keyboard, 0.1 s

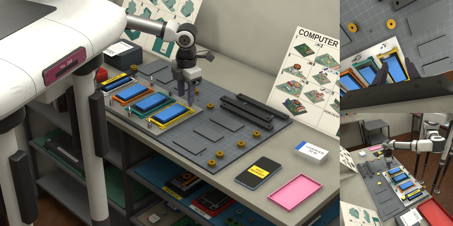R 40 987 1637, 0 100 0, 55 0 -83, 45. Base. Camera 1929, -1 54 84, 100 2 0

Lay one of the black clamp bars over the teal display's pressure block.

> d16 w1 e4 x4
